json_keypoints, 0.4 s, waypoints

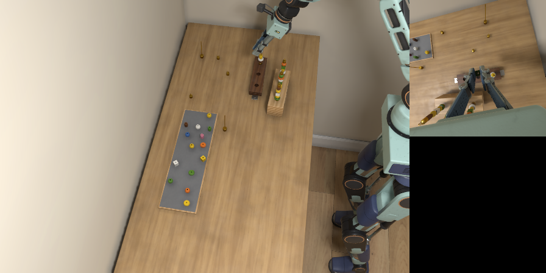R 560 -307 149, 43 2 -90, 6 -100 0, 15. Base. Camera 483 1000 1468, 13 -55 -83, -98 -18 -3
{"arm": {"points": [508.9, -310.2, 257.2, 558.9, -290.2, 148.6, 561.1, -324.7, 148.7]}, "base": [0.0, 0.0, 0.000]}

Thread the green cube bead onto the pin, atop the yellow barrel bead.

{"arm": {"points": [493.2, -351.9, 254.1, 544.5, -337.0, 145.4, 544.4, -368.9, 145.7]}}
